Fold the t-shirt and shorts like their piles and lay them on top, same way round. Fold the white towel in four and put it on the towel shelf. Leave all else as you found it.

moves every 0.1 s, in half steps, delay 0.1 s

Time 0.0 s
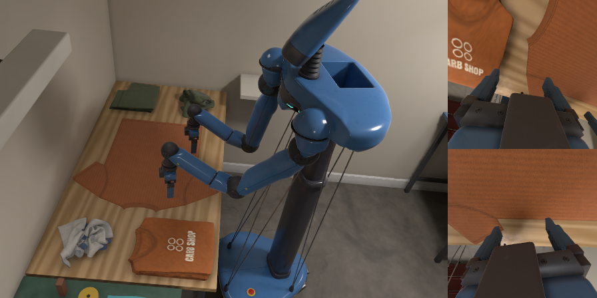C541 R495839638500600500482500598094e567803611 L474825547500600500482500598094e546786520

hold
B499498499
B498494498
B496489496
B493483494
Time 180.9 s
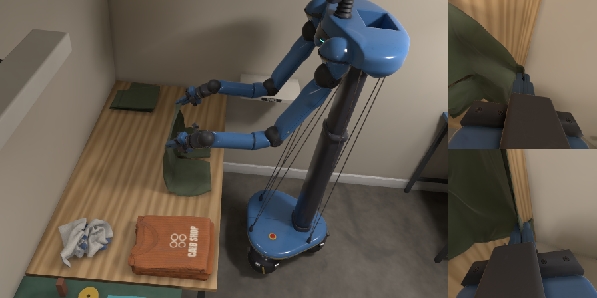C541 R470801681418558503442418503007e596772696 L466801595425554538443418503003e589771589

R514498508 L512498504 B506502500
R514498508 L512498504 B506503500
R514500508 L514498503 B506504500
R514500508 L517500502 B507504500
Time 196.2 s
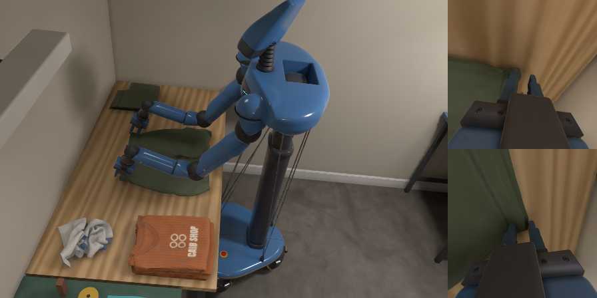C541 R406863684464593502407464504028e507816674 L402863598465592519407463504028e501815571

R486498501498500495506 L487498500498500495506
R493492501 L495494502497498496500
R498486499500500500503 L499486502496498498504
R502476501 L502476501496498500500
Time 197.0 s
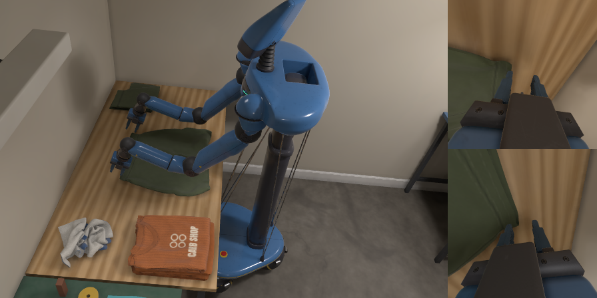C541 R404854684466594501406466504045e503813674 L401854598467593513406466504045e498812573

R512448499 L511448501496498500500
R507468499 L507466499
R503490499 L503488499
hold
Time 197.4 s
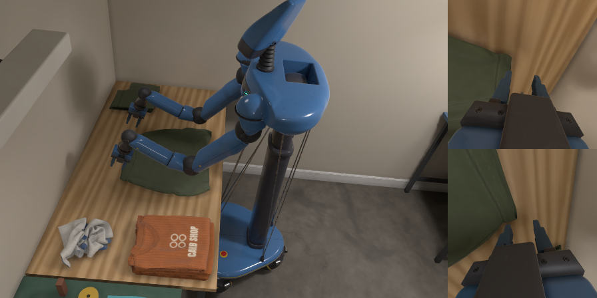C541 R406845684466594501406466504045e502813675 L403845598467594510406466503045e497812574

hold
hold
hold
L500500500
hold
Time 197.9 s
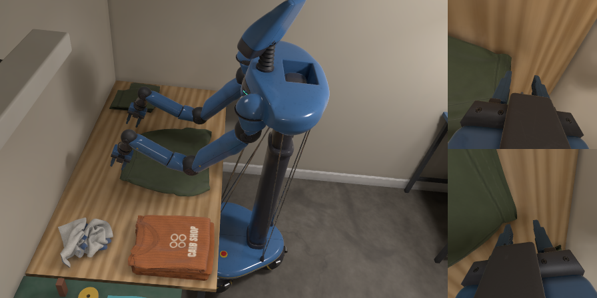C541 R406845684466594501406466504045e502813675 L403845598467594510406466503045e497812574

hold
R503492481496510498500 L530492482495510502500
R505484462490520497500 L559484461491520504500
R507482454489522499500 L572484454491522504500
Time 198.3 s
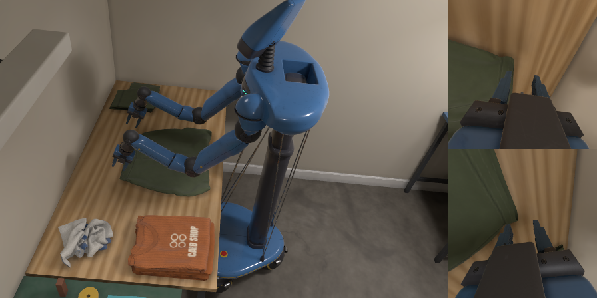C541 R406844680467594500406467512045e502813673 L409844594466594509407465512045e502816572

R509484453489522499500 L574486455489522503500
R507488452490524497500 L572490459489524503500
R507492452488524496500 L570492462490524502500
R507494449488522498500 L571494468490522502500
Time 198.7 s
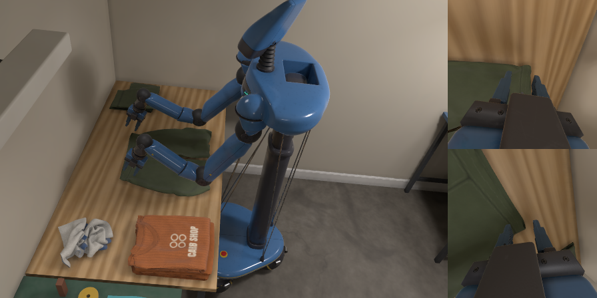C541 R408841669468595499410470532045e502813669 L425841584465593509412464530045e515824567

R508496447489522499500 L571496472489522503500
R509496444490522497500 L573498478489522503500
R510496442488524496500 L575498483490522502500
R510498439490528497500 L575500490491524500500
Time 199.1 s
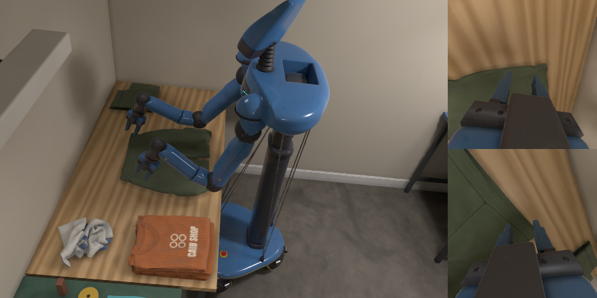C541 R410840657470595496417476550045e502813664 L441840579463593508420464547045e529829564

R510504435491532495500 L578506494489526499500
R511508429491534495500 L580510495488526496500
R514510423491534495500 L582512494488526496500
R513512421491532495500 L584516495490526497500
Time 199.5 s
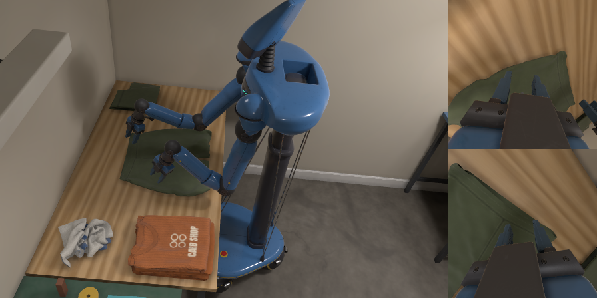C541 R412841643472596497430481569045e502813659 L456842578466594507429469563045e539831563

R514514419492532494500 L584518495490526497500
R515516420494534494500 L582520494488526498500
R514518422493534496500 L580520495488526498500
R513518425491534495500 L574522496490526497500
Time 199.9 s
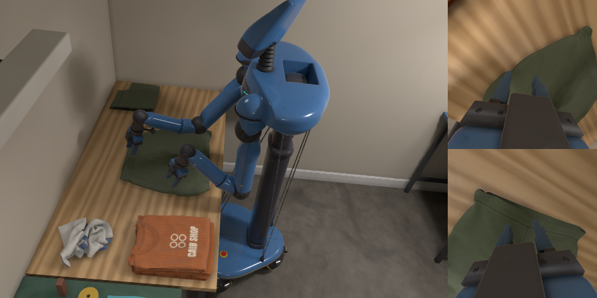C541 R415845625475597499449488585045e502811651 L475846577468595505443476579045e558832559

R512518431491534495500 L569522498490526497500
R512518439491534495500 L563520497490526497500
R512518448491532495500 L556520498490524497500
R509516453494528494500 L547518500492520494500
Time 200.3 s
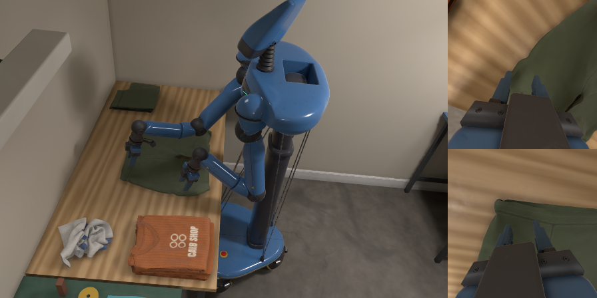C541 R418850609479598499476496597045e502808642 L491851576471596504462485591045e577829553

R508516459497524494500 L543518500492516489500
R508518464498524495500 L538518502493514487500
R507518465497524496500 L537518504493514487500
R507518470496522495500 L534518504495514488500
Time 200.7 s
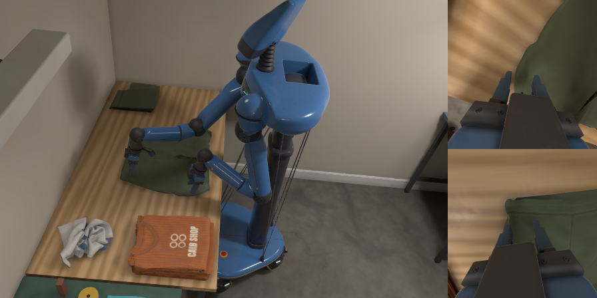C541 R420853601483599501493498600045e500805638 L499855576478598502471492595045e581828551

R508518472497522494500 L532518508496514486500
R508520477498524495500 L527518510494514486500
R507520483498522495500 L519516508495512488500
R503510490499512497500 L512510504497508494500
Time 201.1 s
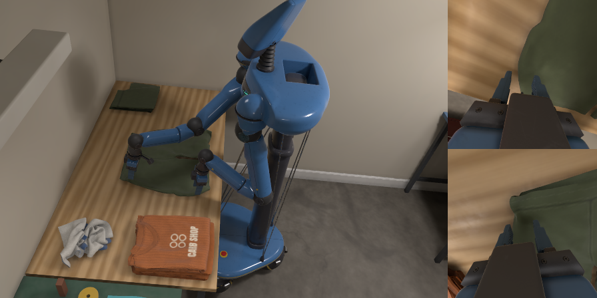C541 R421858595488599502513500599045e498801634 L506859578489599499482499598045e581827548

hold
hold
L500500500
R500500500
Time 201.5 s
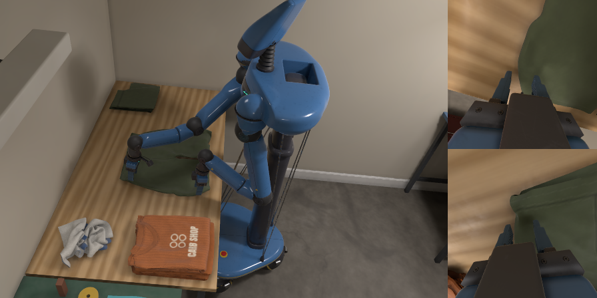C541 R422859595488599502514500599045e498800633 L506860578490599498483500599045e581827548

hold
R500508500 L500506504
R501520498 L502518510
R501528498 L501524512
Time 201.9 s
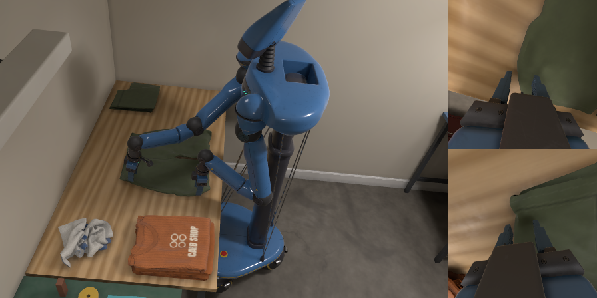C541 R422861595488599502514500599045e498800633 L506862579490599498483500599045e581827547

R503526499 L502522510
R502520501 L501518507
R500516500 L501516503
R500512500 L500512500
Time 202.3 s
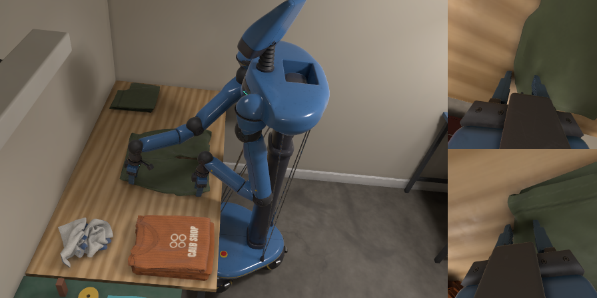C541 R422866594488599502514499599045e498800633 L506866581490599498483500599045e581827546

R500506500 L500508500
R500506500 L500508500
hold
R500506500498500499500
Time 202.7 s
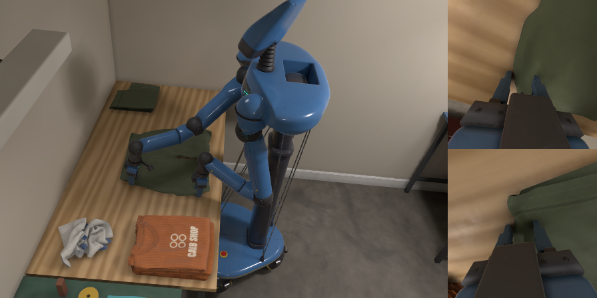C541 R422866594488599502514499599045e497799633 L506866581489599499483499599045e582827546

R500506500498500499495 L500508500498500499496
hold
hold
hold
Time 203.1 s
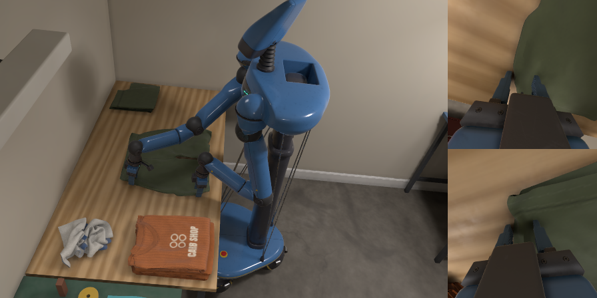C541 R422866594488599502514500599045e497799633 L506866581490599499483499599044e581827546

L499508497
hold
R500506500500500500495 L499508497498500499494
R501506503 L500508500
